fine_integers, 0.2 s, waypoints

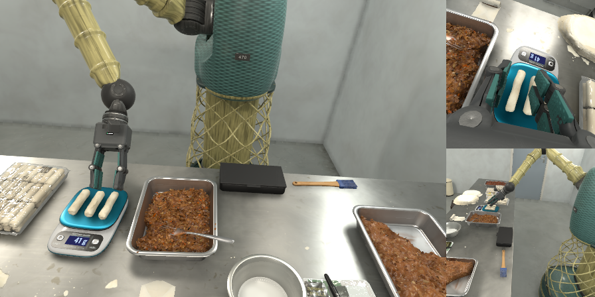R 826 -354 103, 71 1 -70, 1 -100 -1, 41. Camera 1411 -107 598, -84 4 -54, 0 100 8
82610,-35369,10293,-28820,-34,-12127,4145

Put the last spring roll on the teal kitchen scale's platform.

80406,-35386,13641,-28823,-39,-12099,8134
